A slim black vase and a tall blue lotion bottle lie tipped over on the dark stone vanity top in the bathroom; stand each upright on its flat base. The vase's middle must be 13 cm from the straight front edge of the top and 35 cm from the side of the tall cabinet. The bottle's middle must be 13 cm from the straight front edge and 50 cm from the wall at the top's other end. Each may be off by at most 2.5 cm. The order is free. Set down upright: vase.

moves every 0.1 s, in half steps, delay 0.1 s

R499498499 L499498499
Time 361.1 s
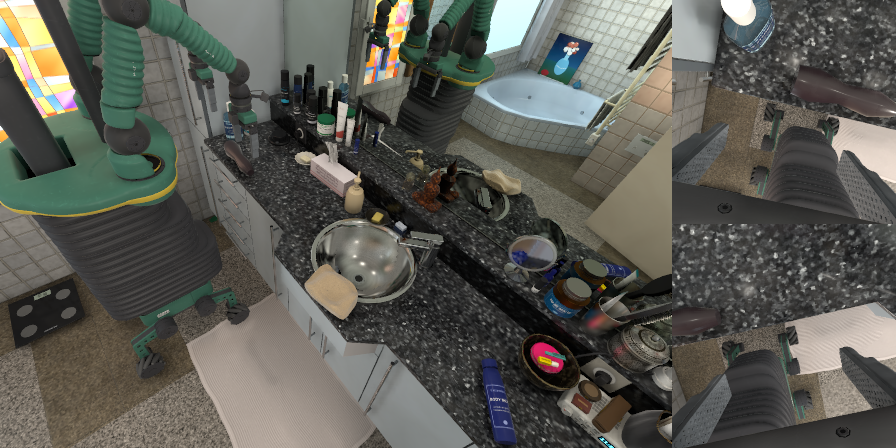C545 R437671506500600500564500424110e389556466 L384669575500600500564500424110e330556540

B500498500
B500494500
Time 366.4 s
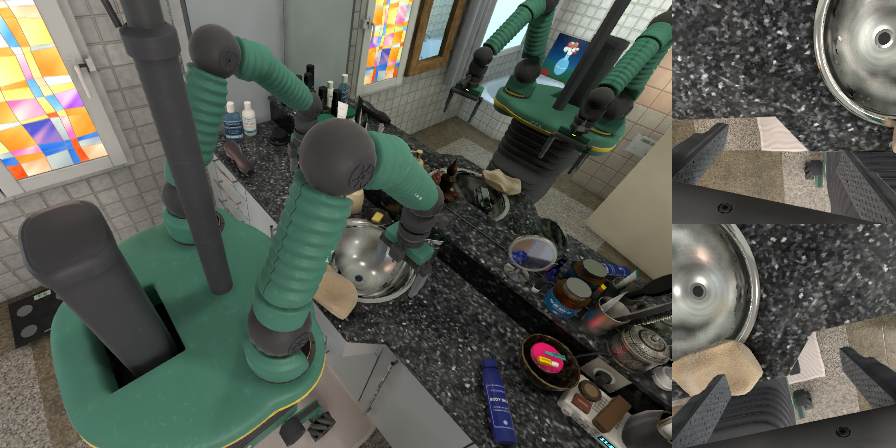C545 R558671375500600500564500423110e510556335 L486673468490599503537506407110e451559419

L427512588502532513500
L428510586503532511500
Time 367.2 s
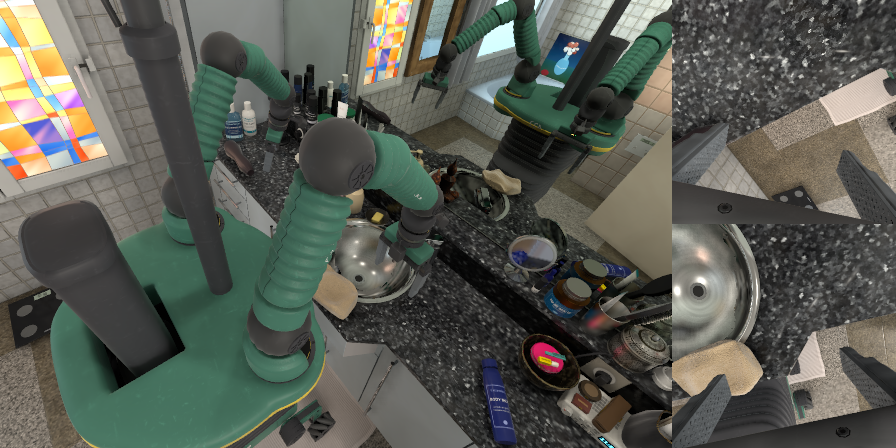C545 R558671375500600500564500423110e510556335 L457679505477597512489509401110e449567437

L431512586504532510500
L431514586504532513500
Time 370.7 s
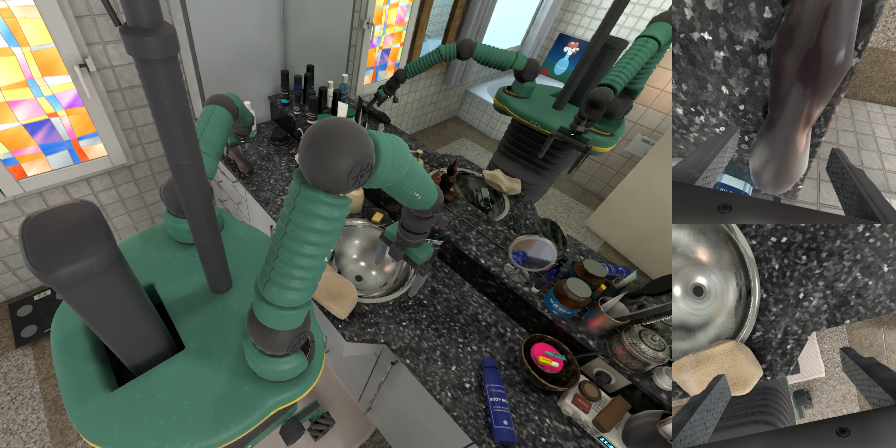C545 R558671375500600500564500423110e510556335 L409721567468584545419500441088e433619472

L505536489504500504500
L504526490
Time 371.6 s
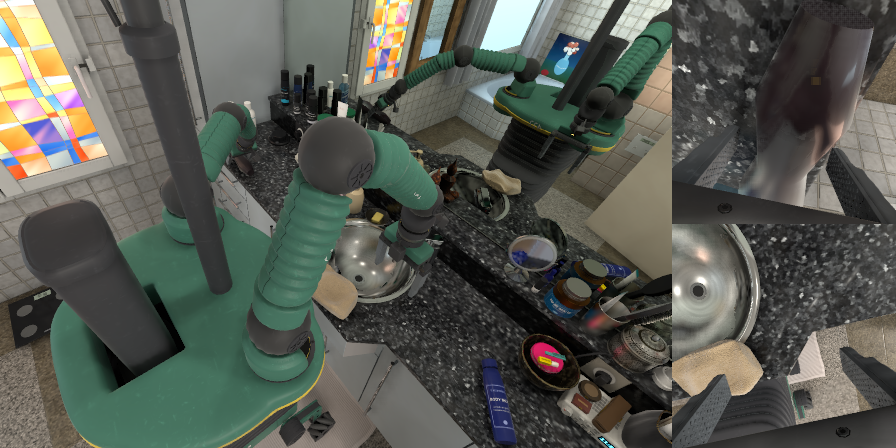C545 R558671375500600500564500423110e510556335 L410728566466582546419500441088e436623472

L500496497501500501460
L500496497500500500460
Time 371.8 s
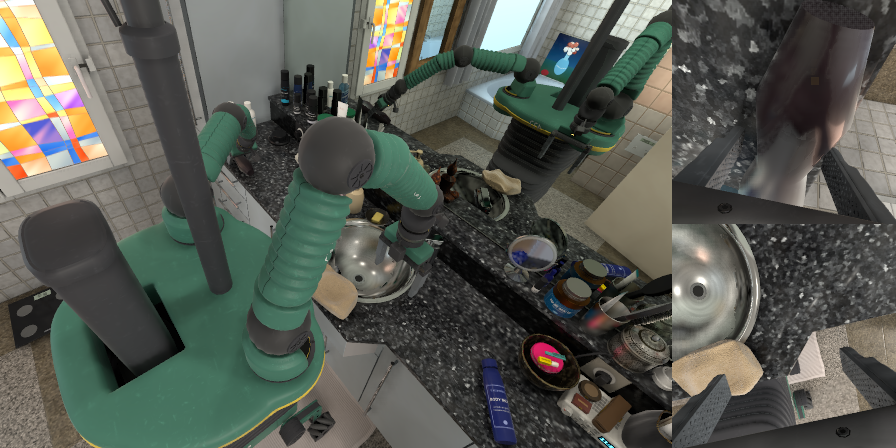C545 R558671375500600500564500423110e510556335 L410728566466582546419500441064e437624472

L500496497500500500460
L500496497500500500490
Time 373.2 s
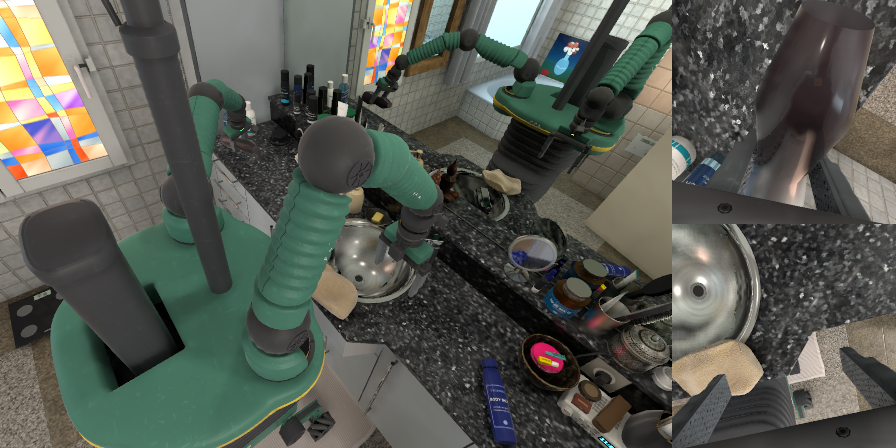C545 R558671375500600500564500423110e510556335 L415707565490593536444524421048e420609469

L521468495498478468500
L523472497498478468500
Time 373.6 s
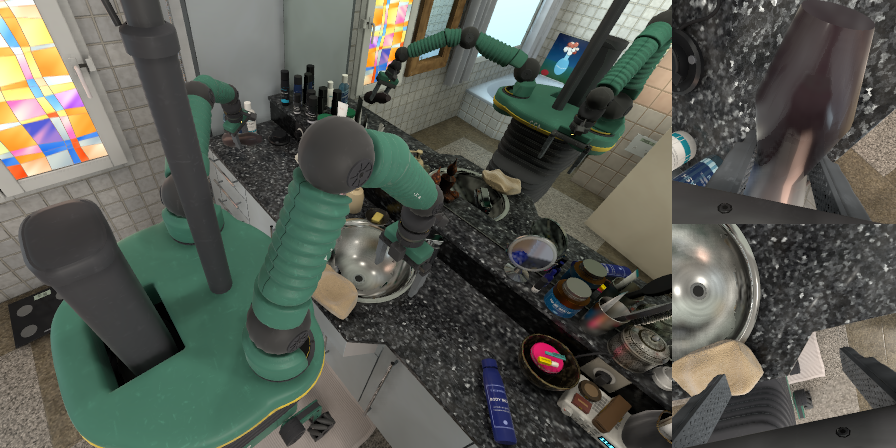C545 R558671375500600500564500423110e510556335 L419703565504594533461532414048e416609469

L524478495497478469500
L524480495498478468500
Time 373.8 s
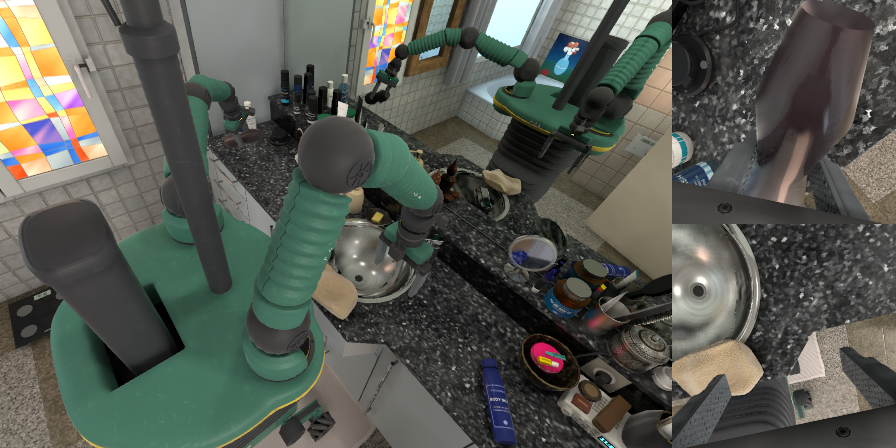C545 R558671375500600500564500423110e510556335 L421701564513594532472534410048e413610468

L525482497498478468500
L525486494497478469500
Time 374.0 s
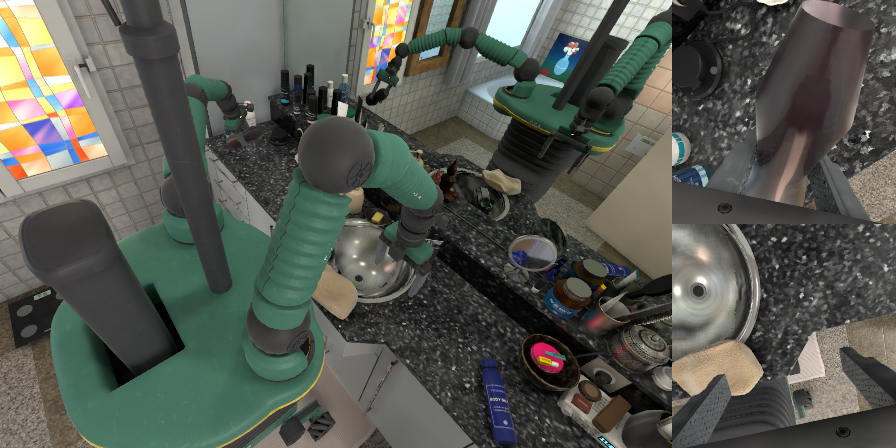C545 R558671375500600500564500423110e510556335 L424700564521592532484536408048e411610468

L525488494497478469500
L524488495497478469500
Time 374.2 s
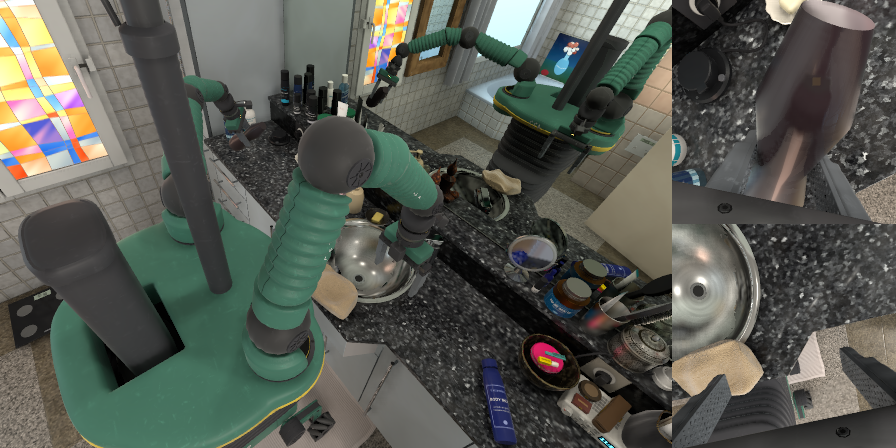C545 R558671375500600500564500423110e510556335 L427699564528590533495536407048e409611467

L523488497497478469500
L524490495497478466500
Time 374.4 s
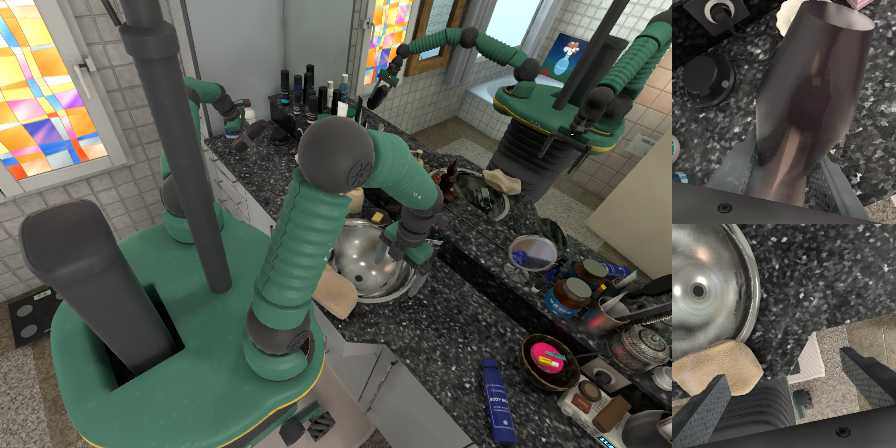C545 R558671375500600500564500423110e510556335 L430698564538586535510534406048e405612467

L523492497497478466500
L520494497497478469500
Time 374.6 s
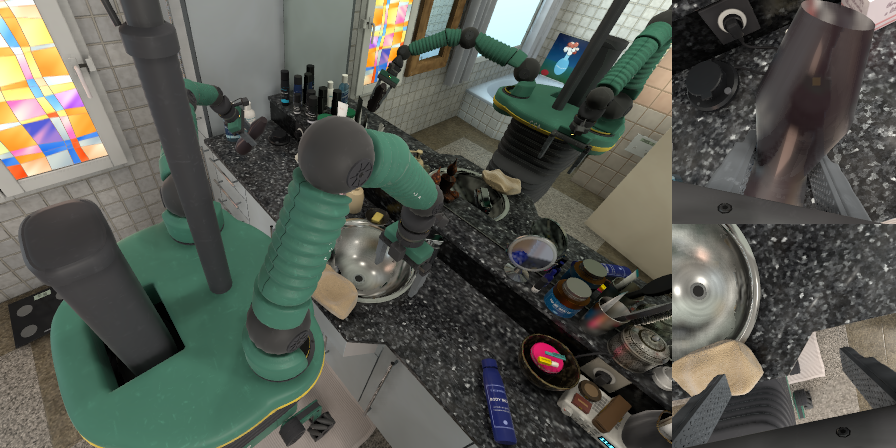C545 R558671375500600500564500423110e510556335 L432698564543583536518531407048e404612466

L520496497497478469500
L517500497497478469500
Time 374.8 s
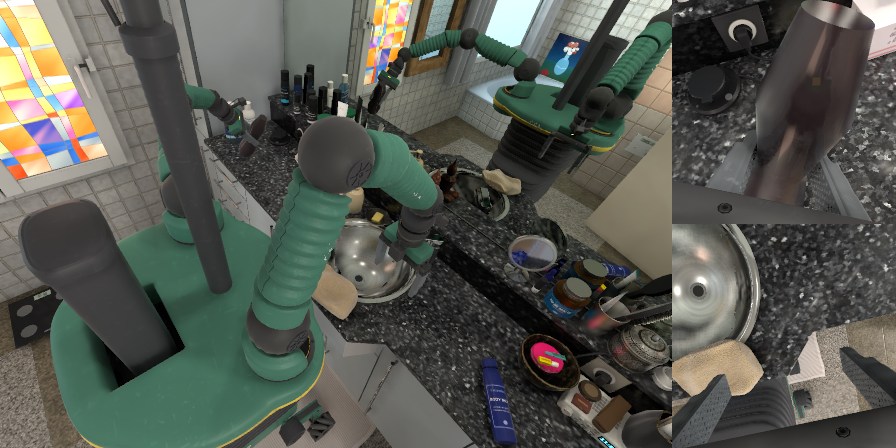C545 R558671375500600500564500423110e510556335 L434698565549578539529527408048e401614465

L517504497497478469500
L516504498497478469500
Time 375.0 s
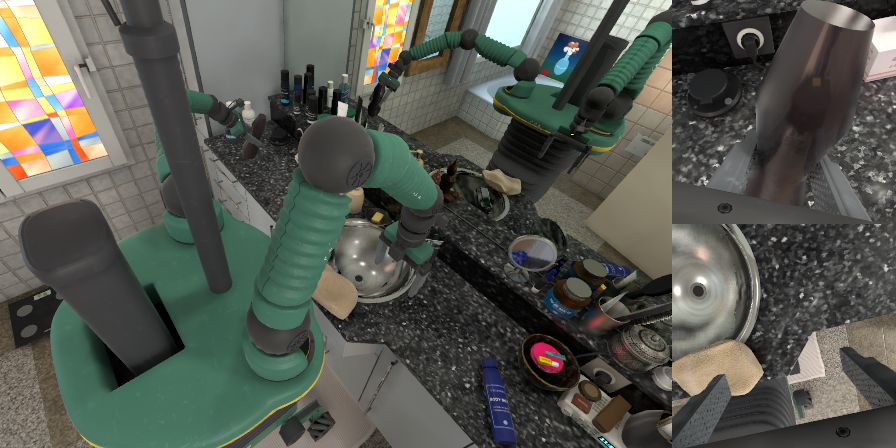C545 R558671375500600500564500423110e510556335 L436699565555573542539522411048e398616465

L513504498498480470500
L508504497498482473500
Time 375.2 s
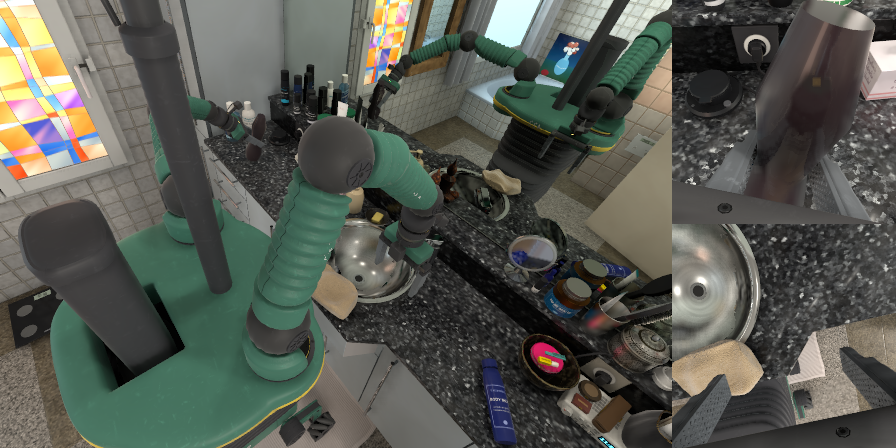C545 R558671375500600500564500423110e510556335 L438700565559567545548516414048e395618464

L507504496498484476500
L507502496498486479500
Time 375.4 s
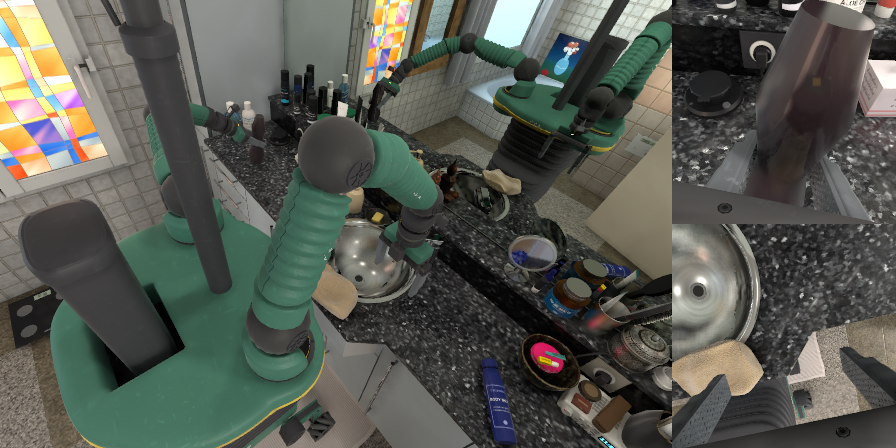C545 R558671375500600500564500423110e510556335 L439701565562561549555510417048e392621462

L504500496498490484500
L503500497500492489500
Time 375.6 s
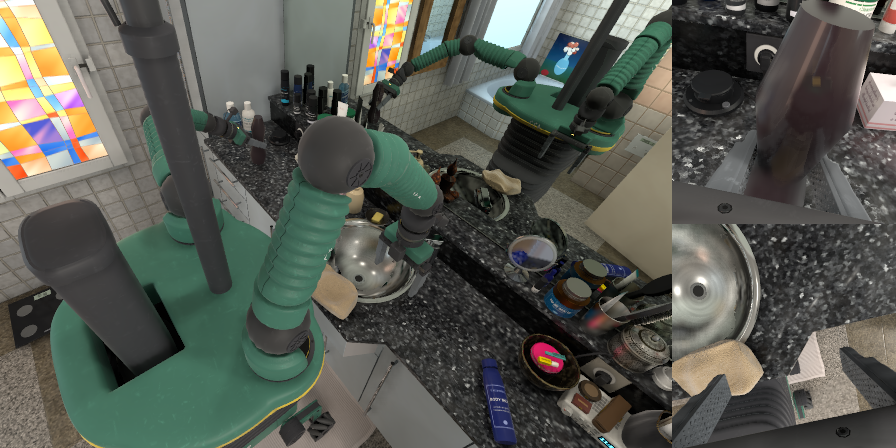C545 R558671375500600500564500423110e510556335 L439702565564557552560505420048e389624461

L501502496500494492500
hold
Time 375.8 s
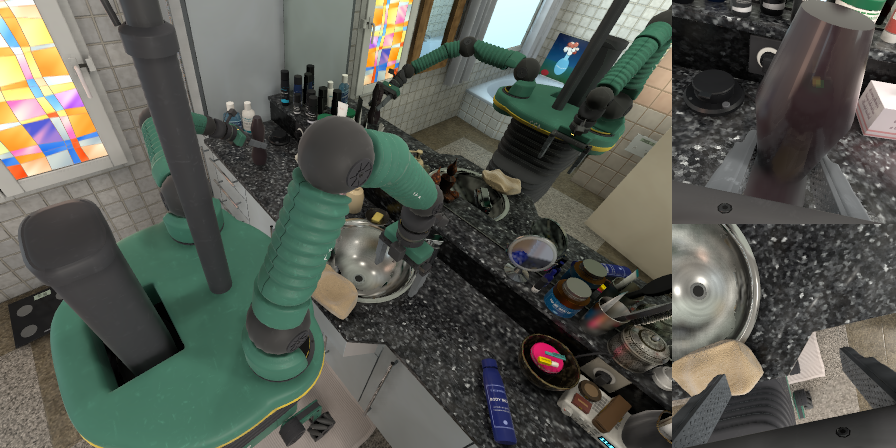C545 R558671375500600500564500423110e510556335 L440703565565554553563502422048e388626461

hold
hold
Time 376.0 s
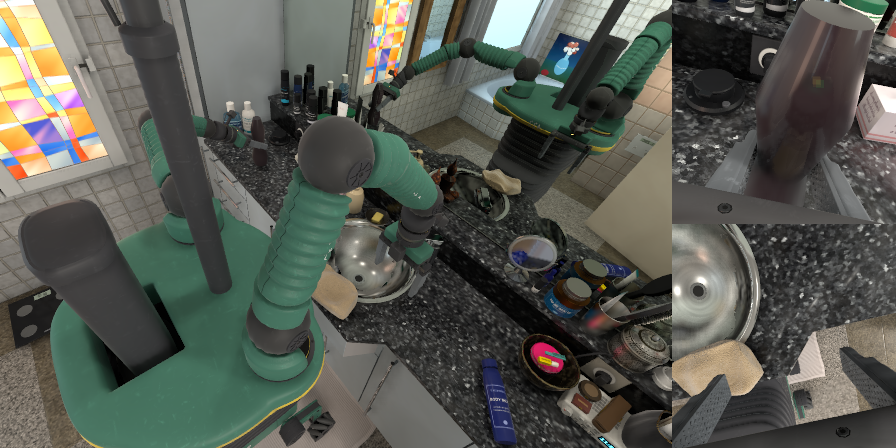C545 R558671375500600500564500423110e510556335 L440703565565553554564500423048e388627461

hold
hold
L501492496
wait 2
L499492496
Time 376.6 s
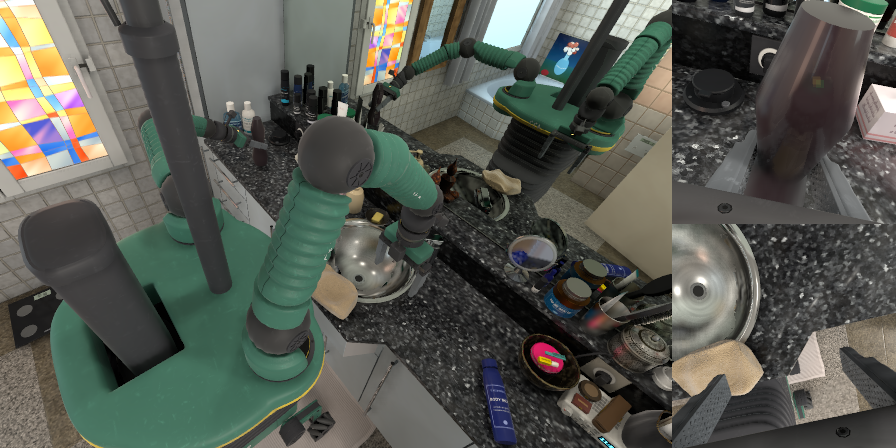C545 R558671375500600500564500423110e510556335 L440703565565553554564500423048e388627461

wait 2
L499506496
L499518496
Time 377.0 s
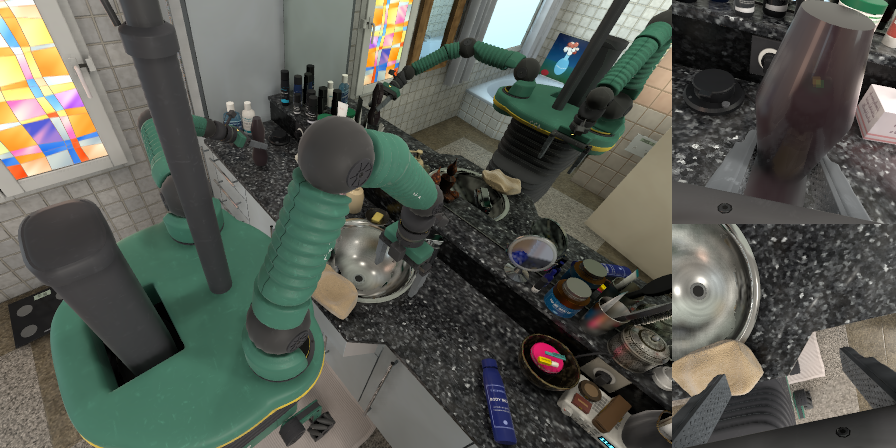C545 R558671375500600500564500423110e510556335 L440703565565553554564500423048e388627461

L501522496
L500514497
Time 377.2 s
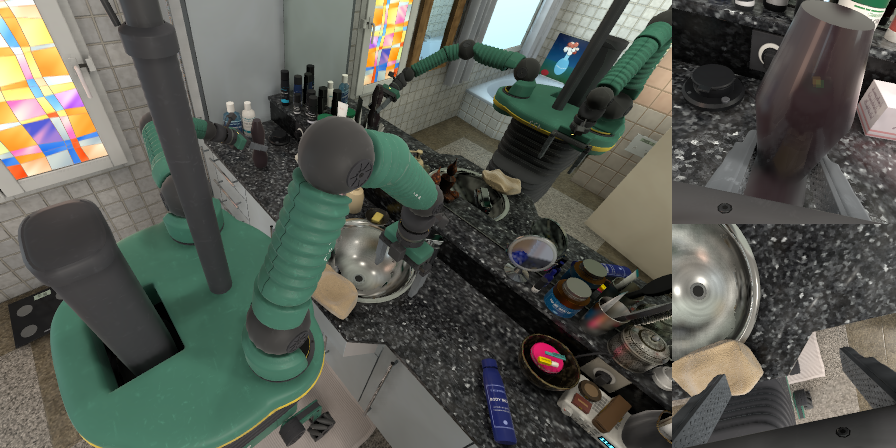C545 R558671375500600500564500423110e510556335 L440706565565553554564500423048e388629461

L499508496
L499502496
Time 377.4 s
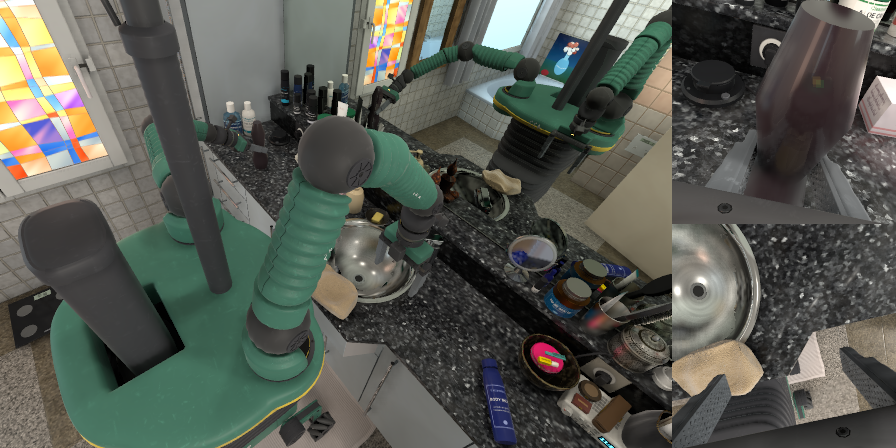C545 R558671375500600500564500423110e510556335 L440708565565553554564500423048e388631461

hold
hold
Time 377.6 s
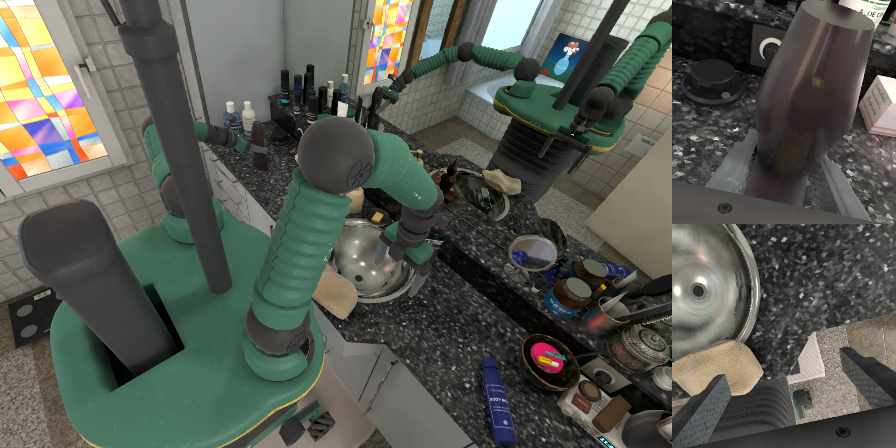C545 R558671375500600500564500423110e510556335 L440709565565553554564500423048e388632461

hold
L500500497499500501533
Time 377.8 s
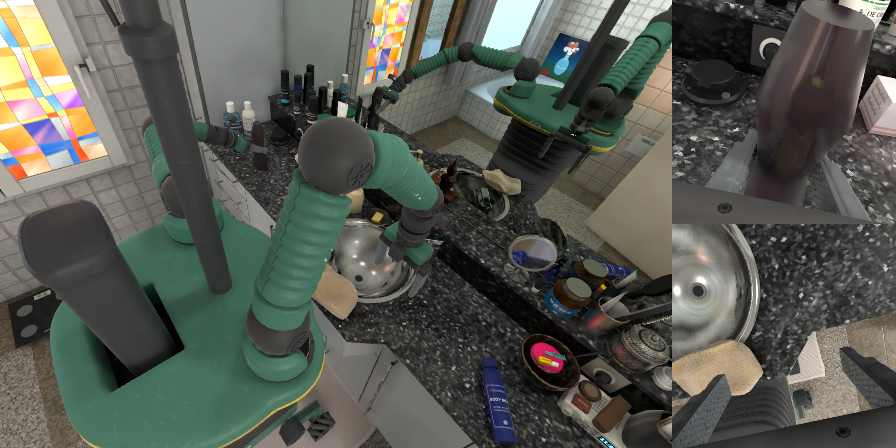C545 R558671375500600500564500423110e510556335 L440709565565553554564500423048e389632461

hold
hold
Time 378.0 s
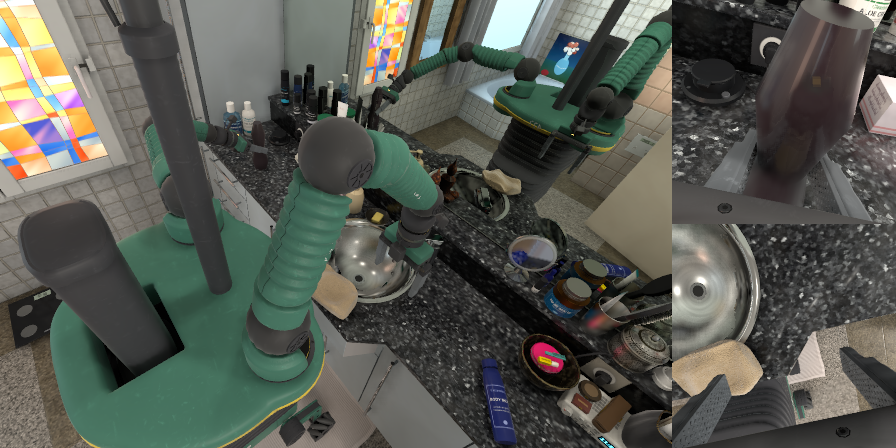C545 R558671375500600500564500423110e510556335 L440709565565554554564500423064e389632461

hold
hold
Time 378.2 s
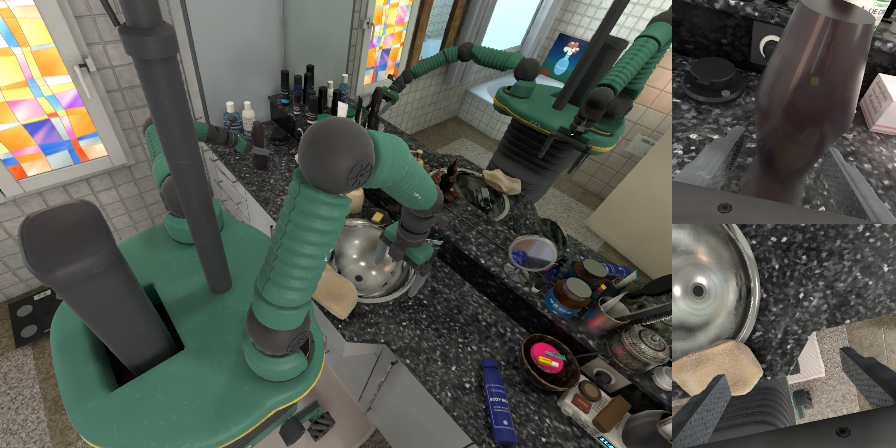C545 R558671375500600500564500423110e510556335 L440709565565554554564500423081e389632461

hold
L497494494
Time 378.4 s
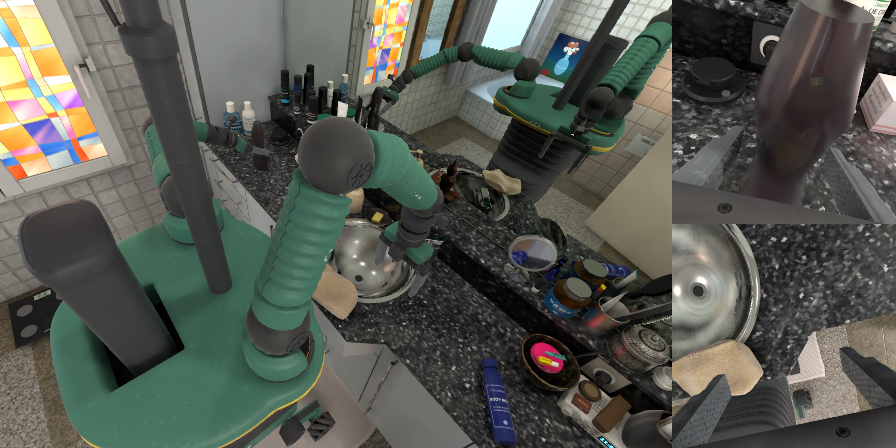C545 R558671375500600500564500423110e510556335 L440709565565554554564500423081e389632461

L484488485
L470480474
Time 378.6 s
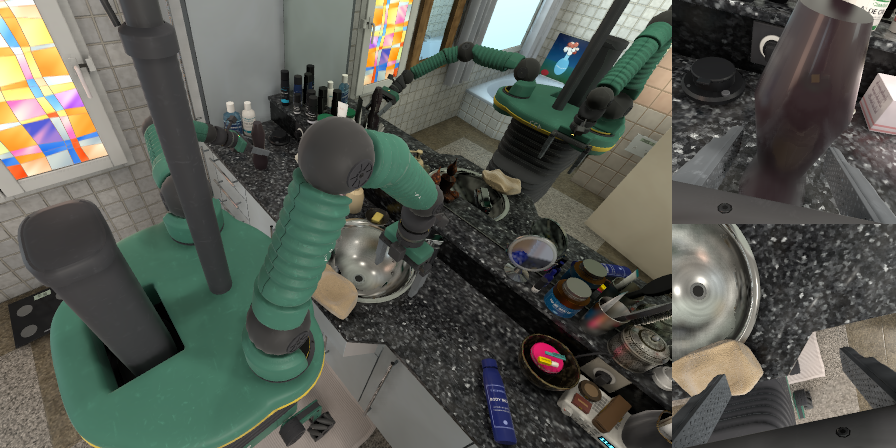C545 R558671375500600500564500423110e510556335 L439709564565554554564500423081e388631461

L455468460
L445460450
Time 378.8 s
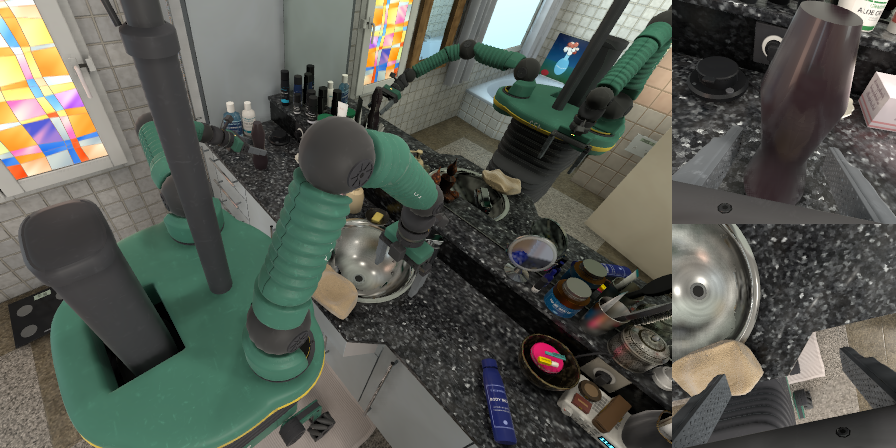C545 R558671375500600500564500423110e510556335 L434706561565554554564500423081e383628457

L441452446
L444450449
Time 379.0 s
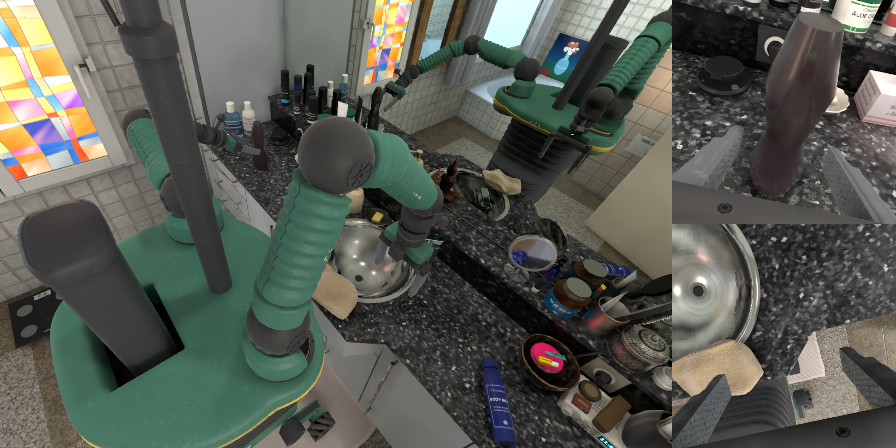C545 R558671375500600500564500423110e510556335 L428702556564554554564501423081e377623452

L453448457
L461452465
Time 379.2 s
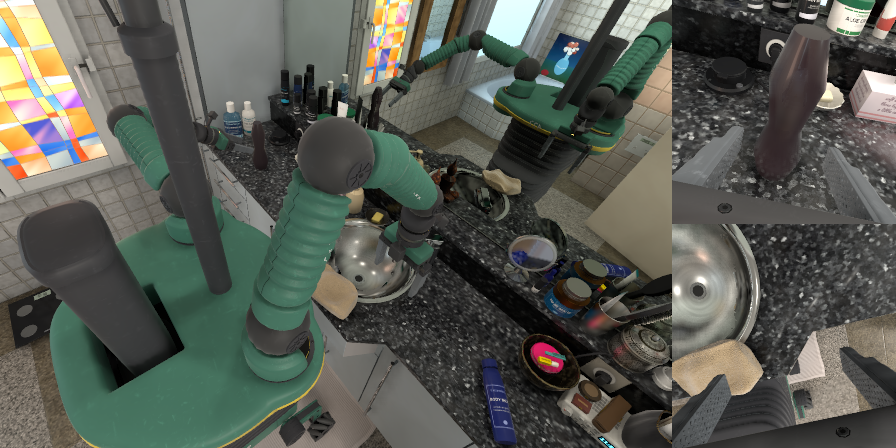C545 R558671375500600500564500423110e510556335 L423697551564554554564501423081e374618448

L468456472
L477464478
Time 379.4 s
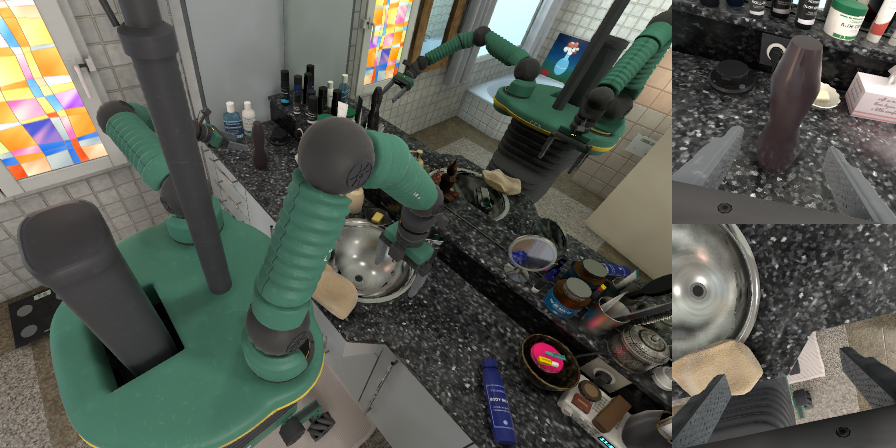C545 R558671375500600500564500423110e510556335 L420693549565554554564500423081e372614445

L486476486
hold
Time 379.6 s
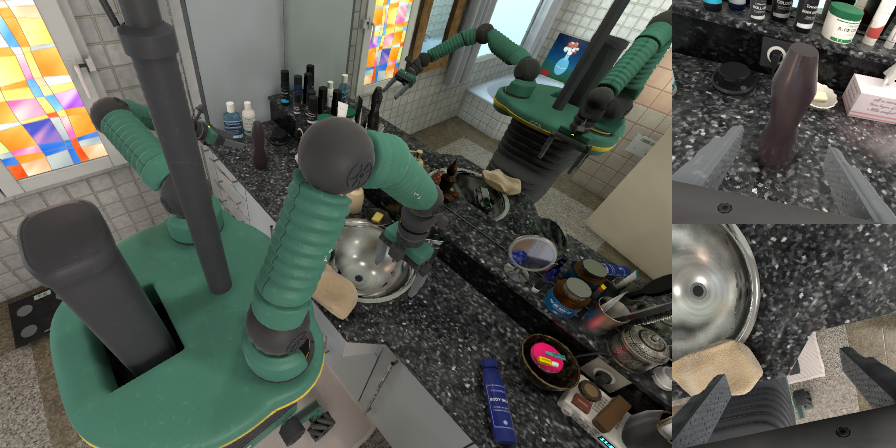C545 R558671375500600500564500423110e510556335 L418691547565554554564500423081e371613444

hold
hold
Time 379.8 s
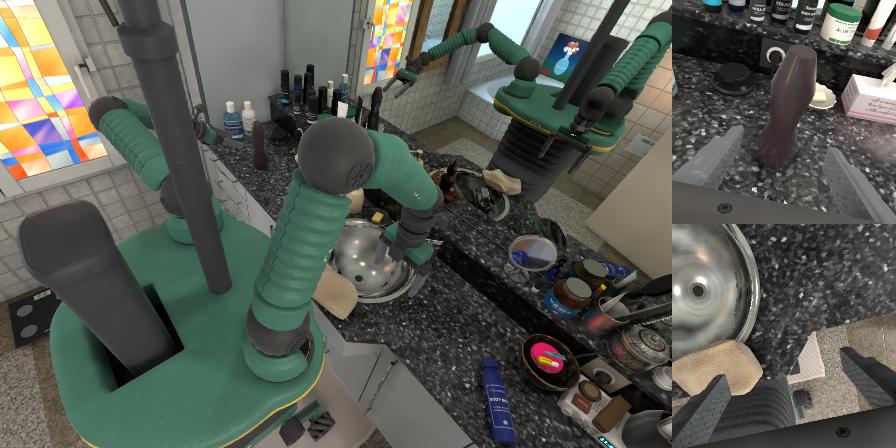C545 R558671375500600500564500423110e510556335 L418690547565554554564500423081e371612443

hold
hold
R515502481499496501500
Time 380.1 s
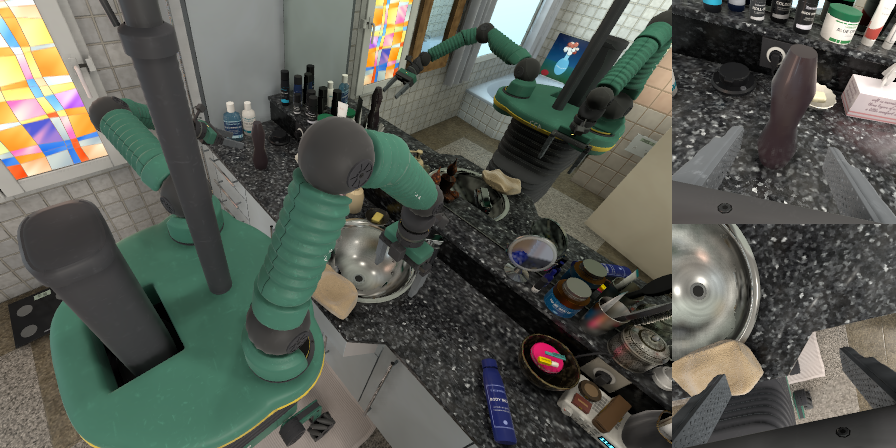C545 R558671375500600500564500423110e510556335 L418690547565554554564500423081e371612443

R535506467494490503500
R554512452493484504500
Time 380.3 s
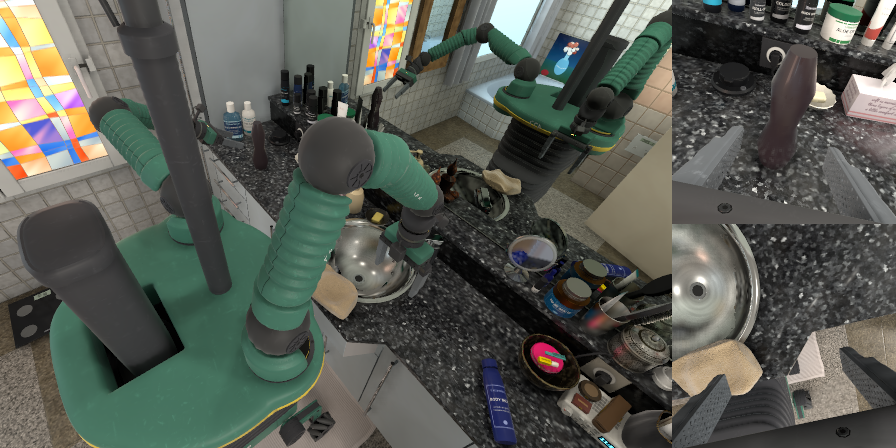C545 R559671374500600499565500424110e511556335 L418690547565554554564500423081e371612443

R565516441490480504500
R575518431489478506500
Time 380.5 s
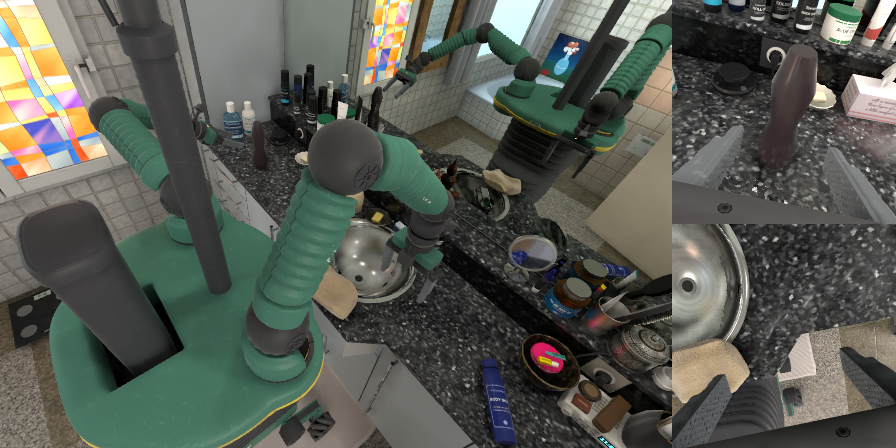C545 R566673368498600496570499429110e517558337 L418690547565554554564500423081e371612443

R579518426487478507500
R581518425487478507500
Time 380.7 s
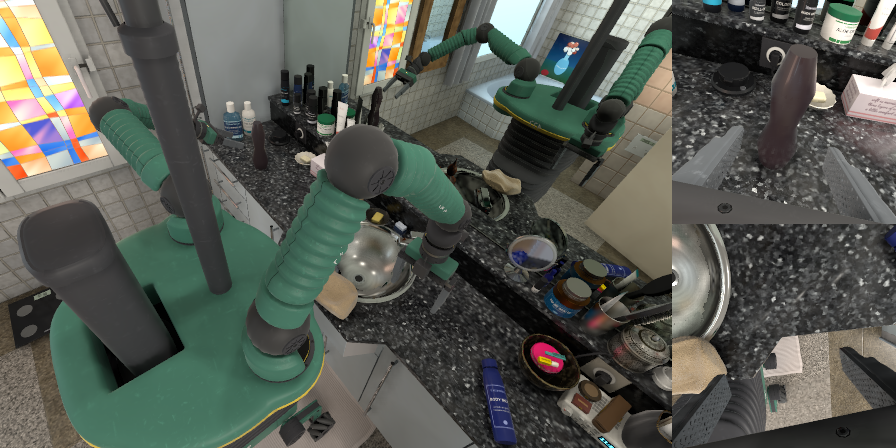C545 R572675363496600492574498433110e520559338 L418690547565554554564500423081e371612443

R584518425487476504500
R584520425487476504500
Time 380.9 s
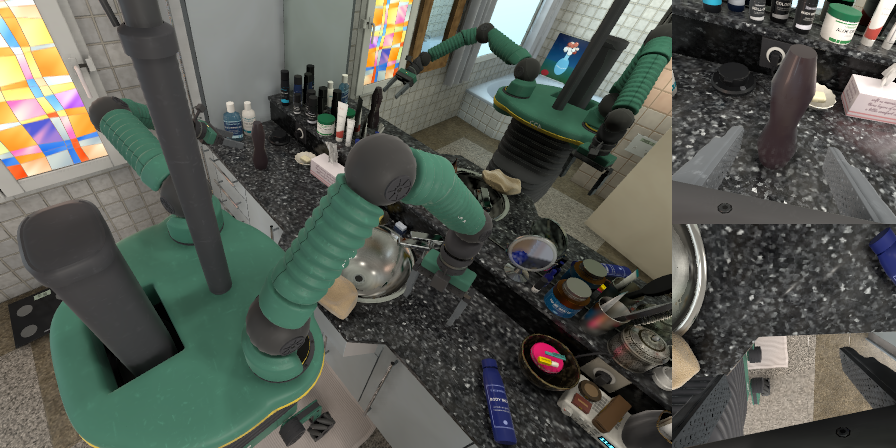C545 R580677356494599488579497439110e527563339 L418690547565554554564500423081e371612443

R582520426487476504500
R582522426487476504500
